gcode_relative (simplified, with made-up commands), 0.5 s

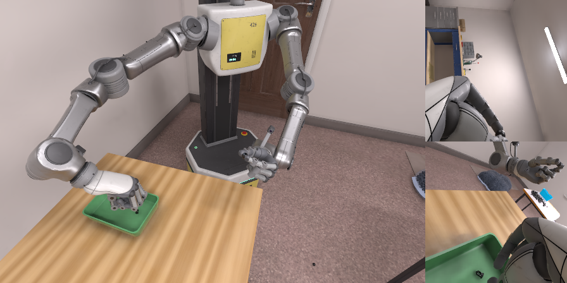R 604 -613 742, 11 0 -99, 28 96 3, 5, tips 17 35 122, 18 66 124, 7 47 80, -11 44 71. L 700 -312 904, 6 -79 62, -100 -7 0, 0, tips 17 -38 134, 17 -61 134, 7 -49 68, -11 -47 60. Camera 1016 -536 1273, -70 30 -64, 40 92 -1

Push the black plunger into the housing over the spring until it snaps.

T1 G91 G1 X-0.4 Y-1.1 Z-5.6 A-0.3 B-0.4 C-0.5 S4.9
T2 G91 G1 X0.0 Y0.0 Z0.0 A0.0 B0.0 C0.0 S0.0
